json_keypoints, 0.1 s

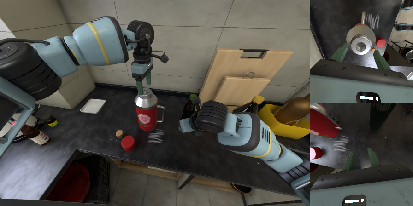R 473 -127 152, 42 11 -90, 26 -96 0, 38. L 591 69 297, 1 0 -100, -95 30 -1, 78. Base. Head 3 43. Camera 190 4 571, 73 3 -68, 5 -100 0
{"right": {"points": [423.3, -141.0, 260.2, 465.4, -99.1, 151.9, 480.8, -155.4, 151.8]}, "left": {"points": [590.6, 69.1, 417.0, 544.8, 83.3, 296.7, 637.8, 54.0, 297.3]}, "base": [0.0, 0.0, 0.000], "head": [0.046, 0.752]}

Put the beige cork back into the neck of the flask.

{"right": {"points": [427.2, -146.6, 269.2, 458.9, -108.2, 156.2, 474.2, -164.5, 156.4]}, "left": {"points": [591.1, 69.4, 417.1, 545.1, 83.5, 296.8, 638.2, 54.4, 297.3]}, "head": [0.044, 0.751]}
